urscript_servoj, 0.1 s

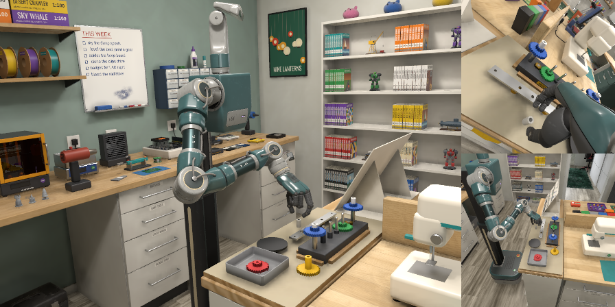R joints 23 35 -63 126 1 -91 72, 397 -45 71, 0 0 -100, 100 -8 0, 37, tips 15 20 124, 23 72 125, 6 73 125, -10 40 66, -22 39 60. Torso joints 839. Base. Camera 990 -1192 550, -59 78 -20, 80 60 -5
servoj([0.3942, 0.6141, -1.0971, 2.2059, 0.0185, -1.5958, 1.2518])
rq_move(156)
set_thumb([0.015, 0.020, 0.124])
set_index([0.023, 0.072, 0.125])
set_middle([0.006, 0.073, 0.125])
set_ring([-0.010, 0.040, 0.066])
set_little([-0.022, 0.039, 0.060])
set_torso([0.839])
set_base([0.000, 0.000, 0.0000])

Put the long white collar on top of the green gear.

servoj([0.3893, 0.6077, -1.0996, 2.2022, 0.0133, -1.6070, 1.2582])
rq_move(161)
set_thumb([0.015, 0.022, 0.124])
set_index([0.023, 0.070, 0.125])
set_middle([0.006, 0.071, 0.125])
set_little([-0.021, 0.039, 0.060])
